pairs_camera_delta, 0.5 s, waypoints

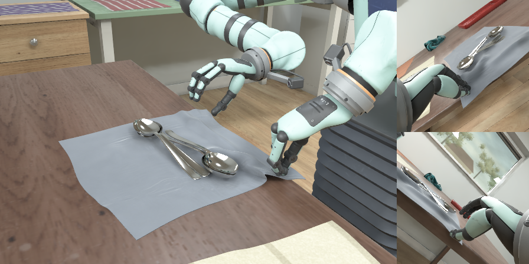R 15 -53 701, -57 82 0, -65 -45 -61, 41, tips 13 13 105, 17 66 105, 3 66 105. L 116 45 535, -13 76 63, 89 -20 42, 0, tips 11 -36 105, 18 -41 105, 4 -42 104. Base. Camera 290, 1 -90 -44

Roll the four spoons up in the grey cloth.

R: position x=+1 y=+26 z=+20 rotation rx=-1.3 ry=-1.1 rz=+2.5 grip=-1 thumb thumb_x=+0 thumb_y=+0 thumb_z=+0 index index_x=+0 index_y=+0 index_z=+0 middle middle_x=+0 middle_y=+0 middle_z=+0 | L: position x=+0 y=+1 z=+1 rotation rx=+0.1 ry=+0.0 rz=-0.1 thumb thumb_x=+2 thumb_y=-5 thumb_z=-2 index index_x=+0 index_y=+3 index_z=-1 middle middle_x=+0 middle_y=+0 middle_z=+0
